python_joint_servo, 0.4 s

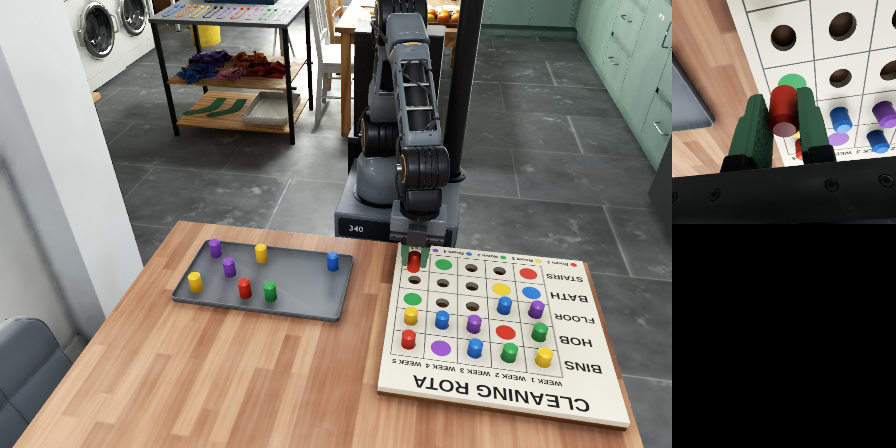R joints -16 13 111 0 57 14, 450 109 1041, 0 -1 -100, -3 100 -1, 23. Torso joints 525. Base. Camera 1215 131 1665, -79 -18 -59, -21 98 -1
arm.servo_j([-0.275, 0.228, 1.931, -0.006, 0.988, 0.251])
arm.gripper.move(0.023)
torso.move(0.525)
base.move(0.000, 0.000, 0.000)

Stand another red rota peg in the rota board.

arm.servo_j([-0.458, 0.386, 1.745, 0.002, 1.012, 0.431])
arm.gripper.move(0.000)
